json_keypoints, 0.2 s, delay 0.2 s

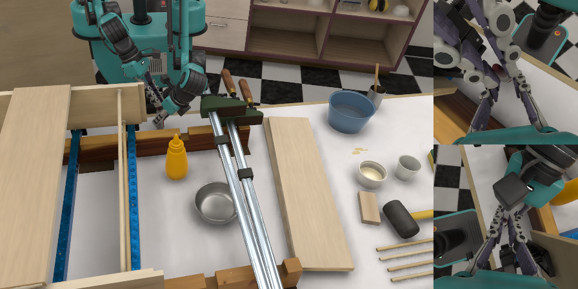R 433 27 126, 22 43 -87, 89 -45 0, 11. L 437 31 46, -39 -38 -83, -70 71 0, 26. Camera 1443 -20 892, -70 18 -69, 19 98 6
{"right": {"points": [407.3, -25.0, 230.8, 419.4, 34.0, 125.8, 447.2, 19.9, 125.8]}, "left": {"points": [484.3, 77.4, 146.4, 420.9, 47.7, 46.3, 453.0, 15.0, 46.1]}}

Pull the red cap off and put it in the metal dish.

{"right": {"points": [406.5, -25.5, 258.2, 423.6, 31.3, 153.4, 441.8, 22.1, 153.4]}, "left": {"points": [483.9, 77.0, 145.8, 423.3, 44.7, 45.6, 450.1, 17.4, 45.5]}}
